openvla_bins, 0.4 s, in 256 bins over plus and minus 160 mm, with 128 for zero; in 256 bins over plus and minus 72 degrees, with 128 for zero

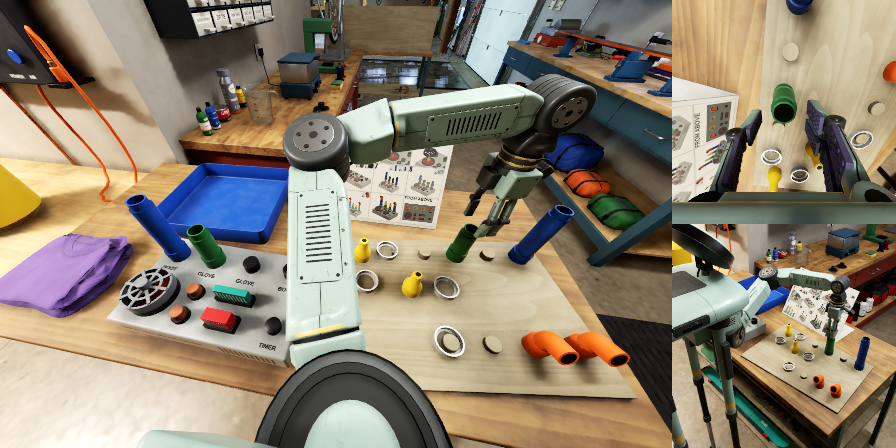R 328 -10 516, 0 70 72, 12 71 -69, 56. Base. Camera 517, 0 -69 -72

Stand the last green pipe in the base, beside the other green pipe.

127 155 156 128 130 131 120 128 128 128
